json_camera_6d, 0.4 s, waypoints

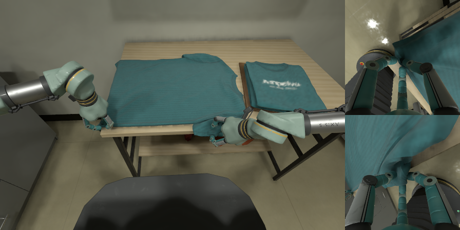R 166 70 636, -36 17 92, 36 93 -4, 23, tips 0 -23 147, 14 9 147, -17 10 147. L -266 37 647, 0 57 82, -5 -82 57, 14, tips 0 9 147, 19 -11 147, -13 -7 147. Base. Head -3 50. Camera 537, 0 -64 -77
{"right": {"position": [0.166, 0.070, 0.636], "rotation": [0.862, -0.318, 0.394, 0.361, 0.932, -0.038], "gripper": 0.023, "thumb": [0.000, -0.023, 0.147], "index": [0.014, 0.009, 0.147], "middle": [-0.017, 0.010, 0.147]}, "left": {"position": [-0.266, 0.037, 0.647], "rotation": [-0.999, 0.041, -0.032, -0.052, -0.821, 0.569], "gripper": 0.014, "thumb": [0.000, 0.009, 0.147], "index": [0.019, -0.011, 0.147], "middle": [-0.013, -0.007, 0.147]}, "base": [0.000, 0.000, 0.000], "head": [-0.052, 0.873]}

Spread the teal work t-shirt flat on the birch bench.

{"right": {"position": [0.166, 0.067, 0.635], "rotation": [0.862, -0.318, 0.394, 0.361, 0.932, -0.039], "gripper": 0.007, "thumb": [0.000, -0.014, 0.147], "index": [0.007, 0.004, 0.147], "middle": [-0.009, 0.005, 0.147]}, "left": {"position": [-0.265, 0.037, 0.648], "rotation": [-0.999, 0.041, -0.033, -0.052, -0.820, 0.570], "gripper": 0.000, "thumb": [0.000, 0.004, 0.147], "index": [0.018, -0.011, 0.146], "middle": [-0.005, -0.003, 0.146]}, "base": [0.000, 0.000, 0.000], "head": [-0.050, 0.873]}
